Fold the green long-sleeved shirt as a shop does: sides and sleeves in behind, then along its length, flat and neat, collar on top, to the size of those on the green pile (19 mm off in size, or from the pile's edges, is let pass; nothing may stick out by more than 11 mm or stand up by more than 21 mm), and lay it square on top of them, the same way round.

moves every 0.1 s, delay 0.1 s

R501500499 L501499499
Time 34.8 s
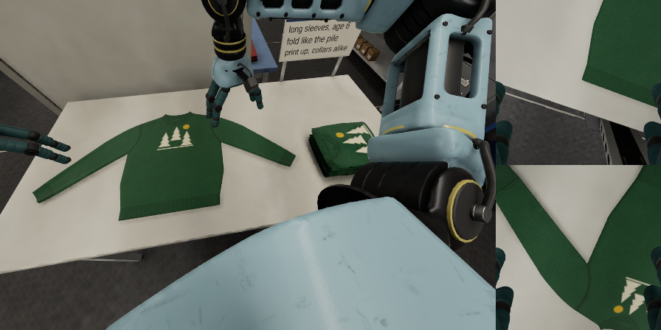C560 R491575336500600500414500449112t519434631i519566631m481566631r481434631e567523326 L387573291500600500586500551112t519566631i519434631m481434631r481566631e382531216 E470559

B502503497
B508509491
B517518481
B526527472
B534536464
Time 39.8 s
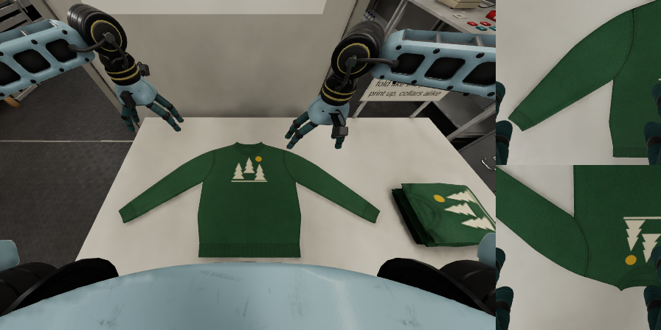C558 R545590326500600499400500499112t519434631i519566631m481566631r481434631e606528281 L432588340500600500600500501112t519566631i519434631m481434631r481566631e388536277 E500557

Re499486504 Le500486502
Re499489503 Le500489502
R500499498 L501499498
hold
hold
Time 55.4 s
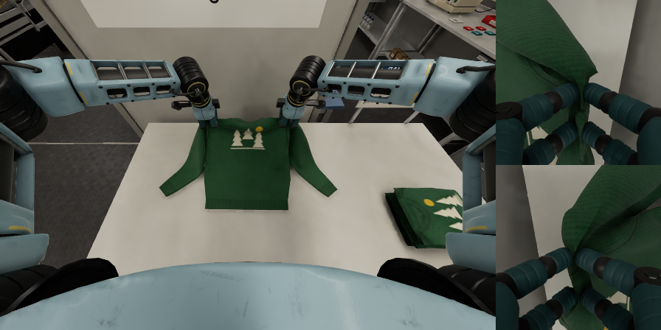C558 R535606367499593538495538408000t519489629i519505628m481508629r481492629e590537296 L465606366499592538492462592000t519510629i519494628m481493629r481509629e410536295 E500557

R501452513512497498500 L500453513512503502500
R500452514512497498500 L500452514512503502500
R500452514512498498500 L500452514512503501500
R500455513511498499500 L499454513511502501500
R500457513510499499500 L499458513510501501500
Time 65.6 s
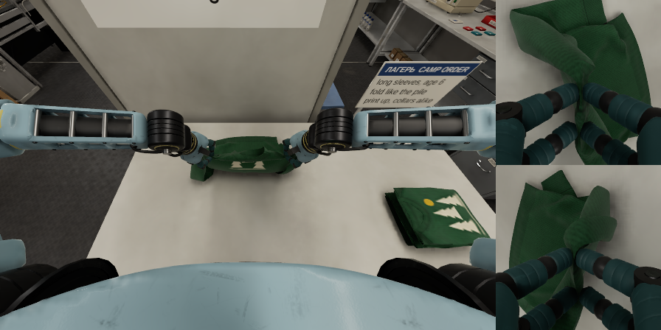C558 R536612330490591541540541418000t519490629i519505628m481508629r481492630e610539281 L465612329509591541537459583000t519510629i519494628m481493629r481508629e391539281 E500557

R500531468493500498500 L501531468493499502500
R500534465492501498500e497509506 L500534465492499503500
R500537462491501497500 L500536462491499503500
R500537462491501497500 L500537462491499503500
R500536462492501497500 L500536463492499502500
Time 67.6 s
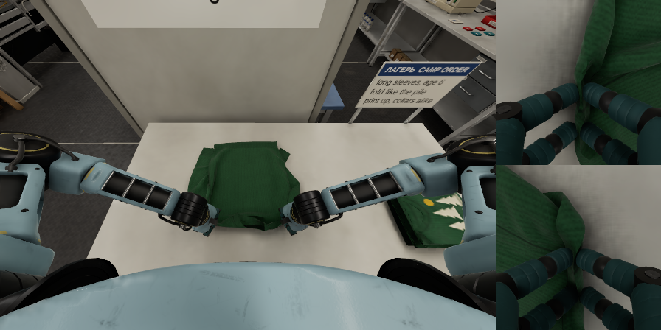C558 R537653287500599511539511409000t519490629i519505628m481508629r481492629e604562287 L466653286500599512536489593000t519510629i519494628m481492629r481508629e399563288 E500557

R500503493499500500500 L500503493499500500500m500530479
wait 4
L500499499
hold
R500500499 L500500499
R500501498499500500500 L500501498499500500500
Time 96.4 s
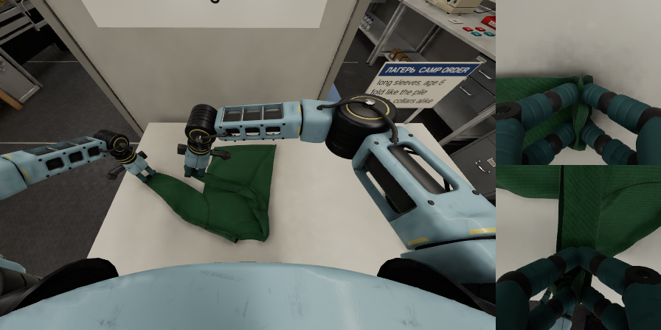C558 R456618319466594504504506400000t518495631i519504632m481508630r481492630e550556304 L394655332500600500420500560000t518509629i519493628m481492629r481508629e382560268 E500557

hold
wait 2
R506494502500500499500
R513489505500501497500
R521483509501502496500
R528479512501502495500
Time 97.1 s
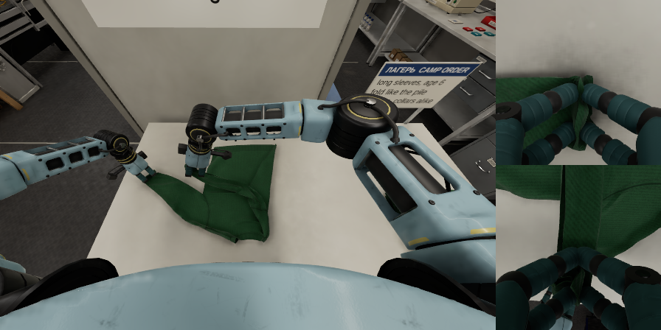C558 R457618320466594505504506400000t518495631i519504632m481508630r481492630e551555304 L394655332500600500420500560000t518509629i519493628m481492629r481508629e382560268 E500557

R534474514501503494500
R538472516501503493500
R542471516501503493500
R544471516501503492500
R545472515500503492500e524480498
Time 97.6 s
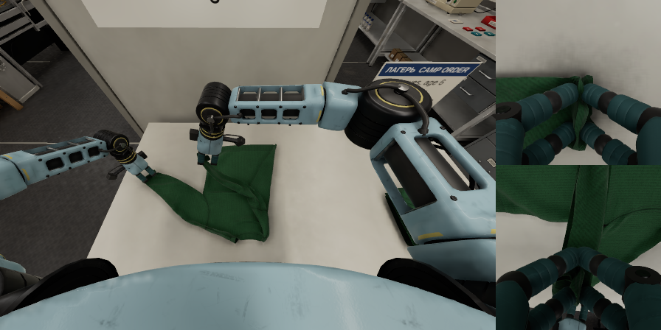C558 R470609326474596507501508400000t518495631i519504632m481508630r481492630e559549305 L394655332500600500420500560000t518509629i519493628m481492629r481508629e382560268 E500557

R545474514500503493500e523480497
R545477511500503493500
R545480510500503493500
R546480508499503493500
R546481508499503493500
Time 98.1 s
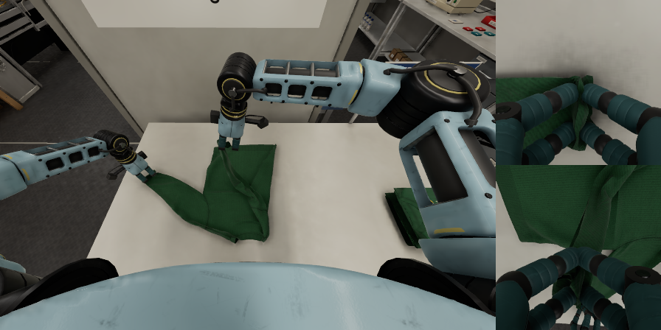C558 R487599332483598509498508400000t518495631i519504632m481508630r481492630e570542304 L394655332500600500420500560000t518509629i519493628m481492629r481508629e382560268 E500557

R548482507499502493500
R549483507499502493500
R550483507498502493500
R550485506498503493500
R550486506498503494500
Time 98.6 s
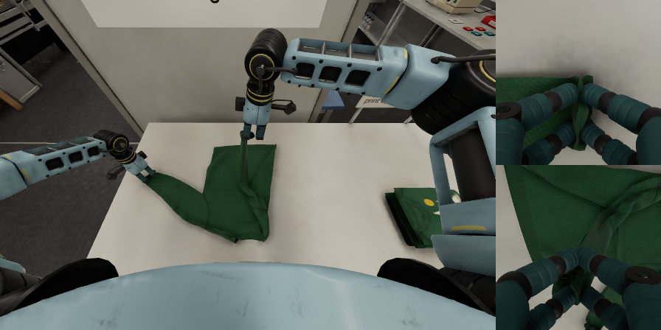C558 R505592335492599508495508400000t518495631i519504632m481508630r481492630e580538301 L394655332500600500420500560000t518509629i519493628m481492629r481508629e382560268 E500557

R550489505499502495500
R551491505498502496500
R551494504498502497500
R551497504
R550500503499502498500
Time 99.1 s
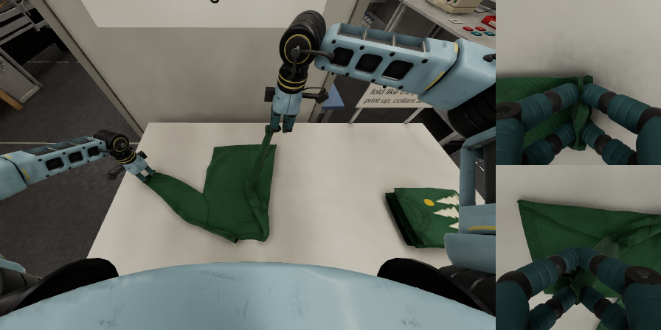C558 R526588338498600506492505400000t518495631i519504632m481508630r481492630e594537294 L394655332500600500420500560000t518509629i519493628m481492629r481508629e381560268 E500557

R551504503499502499500
R551507503498503499500
R552510504498503500500
R552511503498503500500e523505481
R552513503498502500500
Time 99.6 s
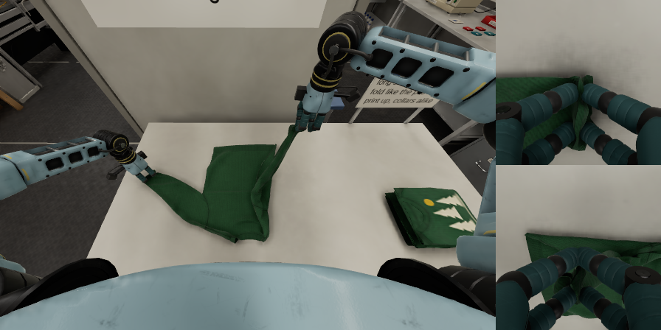C558 R543589340499600504489504401000t518495631i519504632m481508630r481492630e603539288 L394655332500600500420500560000t518509629i519493628m481492629r481508629e381560268 E500557

R551515502498502499500
R549516502498502499500
R548517502498502499500
R546518501499502500500
R544519501499502500500
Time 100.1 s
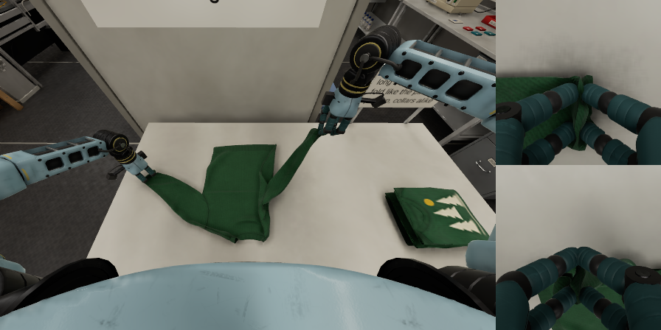C558 R563595341500600501487501401000t518495631i519504632m481508630r481492630e611542281 L394655333500600500420500560000t518509629i519493628m481492629r481508629e381560268 E500557

R542520500
R541523500500502499500
R540526499
R540530499
R540534499500502500500
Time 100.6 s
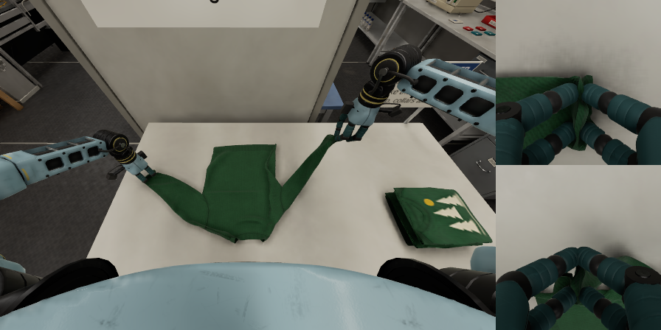C558 R579604342499600500484500401000t518495631i519504632m481508630r481492630e616546275 L394655333500600500420500560000t518509629i519493628m481492629r481508629e381560268 E500557

R539536499
R538537500
R535536499501501499500
R532534499501501499500
R528532499
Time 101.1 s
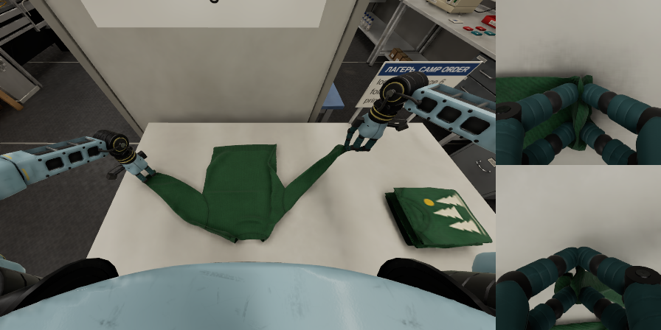C558 R594617342499600500483499402000t518495631i519504632m481508630r481492630e619550271 L394655333500600500420500560000t518509629i519493628m481492629r481508629e381560268 E500557

R523528499
R518523499500501500500
R511514499
R506507499
R502502499
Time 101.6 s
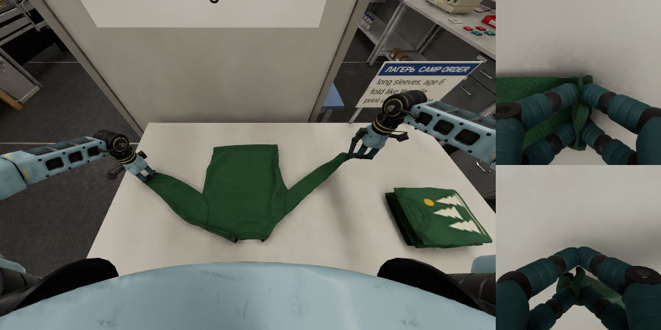C558 R603628343499600500481500402000t518495631i519504632m481508630r481492630e619554270 L394655333500600500420500560000t518509629i519493628m481492629r481508629e381560268 E500557

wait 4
R499499499
hold
hold
hold
L500501499
L501504500
L501505500
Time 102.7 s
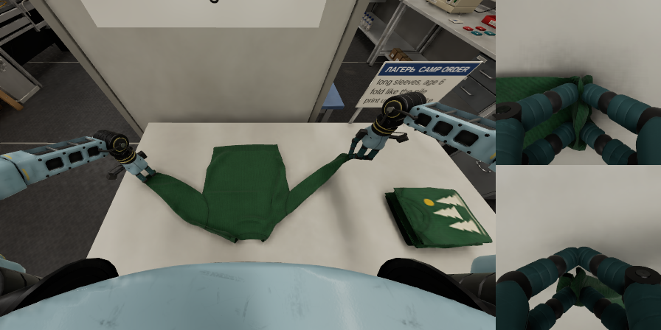C558 R603629343500600500481500402000t518495631i519504632m481508630r481492630e619554270 L394655333500600500420500560000t518509629i519493628m481492629r481508629e381560268 E500557

L501506501
L501504500
Lt500482490i500527483m500528482r500472482
Lt500484492i500523486m500524485r500476485
Lt501485493i500521488m500523487r500477487
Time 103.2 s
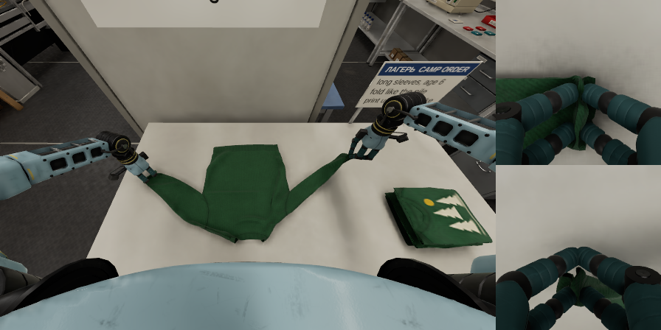C558 R603629343500600500481500402000t518495631i519504632m481508630r481492630e619554270 L394656333500600500420500560000t518509629i519493628m481492629r481508629e382561269 E500557

Lt501489495i500516492m500517491r500483491
Lt501500500i500501499m500502499r500497499
Lt500507502i500491502m500493502r500507502
Lt500508502i500490503m500491502r500509502
Lt500508502i500489503m500490502r500510502
Lt500506502i500494502m500492502r500509502
Lt500505501m500494501r500507501
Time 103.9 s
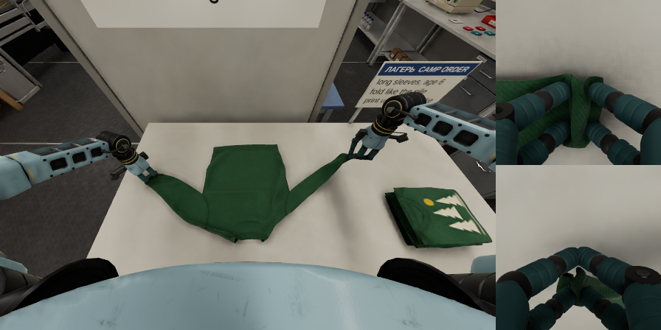C558 R603629343500600500481500402000t518495631i519504632m481508630r481492630e619554270 L394656333500600500420500560015t519516631i519485631m481484631r481515631e382561269 E500557

Lt500507501i500494500m500492501r500509501
Lt500507500i500493500m500492500
Lt500506500r500507500
Li500495500m500496500r500504500
Lt500505500i500494500m500495500r500506500
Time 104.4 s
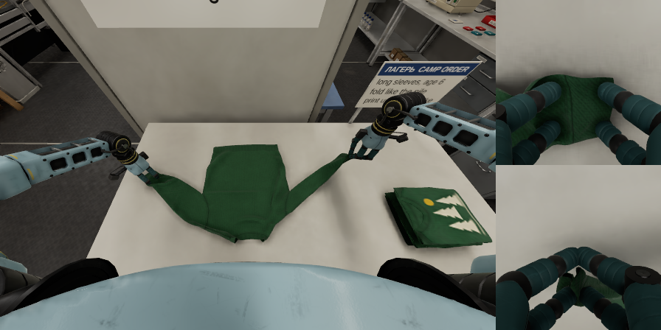C558 R603629343500600500481500402000t518495631i519504632m481508630r481492630e619554270 L394656333500600500420500560030t519524631i519478631m481476631r481524631e382561269 E500557

Li500494500
Lt500507500i500492500m500493500r500507500
Lr500506500
Lt500507500i500493500m500493500r500507500
hold
Lt500502500i500498500m500498500r500502500
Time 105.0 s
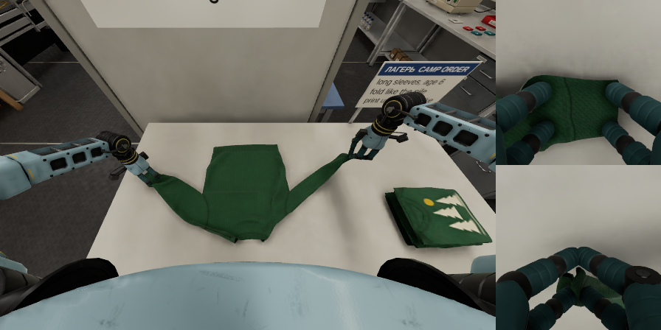C558 R603629343500600500481500402000t518495631i519504632m481508630r481492630e619554270 L394656333500600500420500560045t519531631i519470631m481470631r481530631e382561269 E500557

Lt500494499i500508499m500508499r500492499
Lt500485497i500519496m500519496r500481496
Lt500479495i500529491m500529491r500471491
Lr500476492
Lt500491499i500512497m500512497r500488497
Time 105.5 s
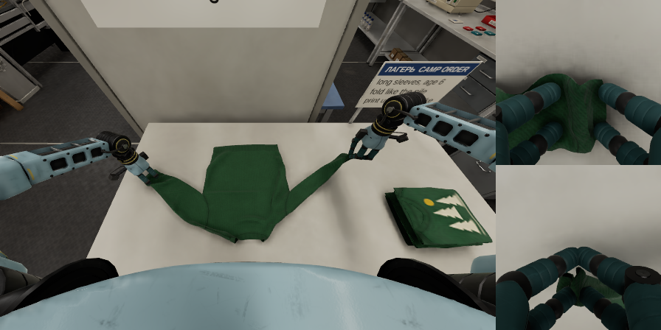C558 R603629343500600500481500402000t518495631i519504632m481508630r481492630e619554270 L394657333500600500420500560020t519520629i519483628m481483628r481516628e382561269 E500557

Lt500498501i500500502m500501501r500499501
Lt500501502i500496504m500499502r500502502
R499499499 Lt500502502i500494504m500497503r500504503
R495494499e499494503 L500497499500501500500t500503502m500496503r500504503
R490486499e499493502 L500495499i500495503r500504503
R483476500500499500500 L500491499500502500500
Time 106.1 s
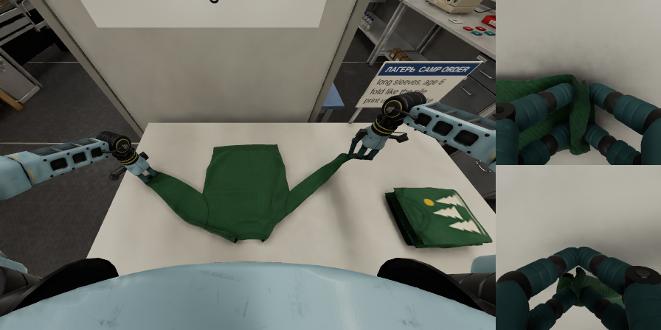C558 R603629343500600500481500402000t518495631i519504632m481508630r481492630e619553270 L394656333500600500420500560009t519514629i519489628m481488629r481512628e382561269 E500557

R477468500 L501489498500502500500m500498501r500502501
R471462499500499500500 L501486498500503500500i500498501
R467457499500499500500 L501484497500504500500t500501501
R464455499500498500500 L502482496500505500500m500499501
R463456499 L502482496500506500500t500504501i500495501m500495501r500505501
